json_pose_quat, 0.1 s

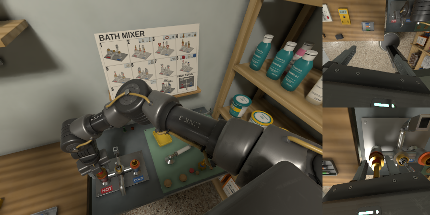R 501 69 103, 0 0 -100, 8 -100 0, 50. L 400 271 531, 0 0 -100, -39 -92 0, 110. Base. Head -27 43. Camera 124 -37 767, 65 -33 -69, -46 -89 0
{"right": {"position": [0.501, 0.069, 0.103], "rotation": [0.000, 0.999, 0.038, 0.001], "gripper": 0.050}, "left": {"position": [0.400, 0.271, 0.531], "rotation": [0.001, 0.980, -0.200, 0.000], "gripper": 0.110}, "base": [0.000, 0.000, 0.000], "head": [-0.476, 0.758]}

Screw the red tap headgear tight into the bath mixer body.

{"right": {"rotation": [0.001, 0.962, 0.271, 0.001]}, "head": [-0.474, 0.758]}
